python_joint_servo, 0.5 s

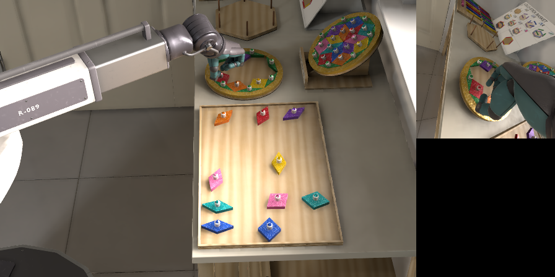R joints -42 91 151 19 -58 -33, 546 531 38, 0 0 -100, 35 94 0, 7, tips 18 29 104, 18 66 105, 6 36 86, -8 31 78, -18 32 69. Torso joints 511. Camera 874 -870 1154, -19 70 -68, 97 22 -4
arm.servo_j([-0.728, 1.582, 0.151, 0.336, -1.014, -0.576])
arm.gripper.move(0.007)
arm.move_thumb(0.018, 0.029, 0.104)
arm.move_index(0.018, 0.066, 0.105)
arm.move_middle(0.006, 0.036, 0.086)
arm.move_ring(-0.008, 0.031, 0.078)
arm.move_little(-0.018, 0.032, 0.069)
torso.move(0.511)

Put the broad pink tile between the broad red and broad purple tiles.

arm.servo_j([-0.599, 1.583, 0.114, 0.237, -0.969, -0.394])
arm.move_index(0.018, 0.067, 0.105)
arm.move_middle(0.006, 0.036, 0.087)
arm.move_little(-0.018, 0.032, 0.070)
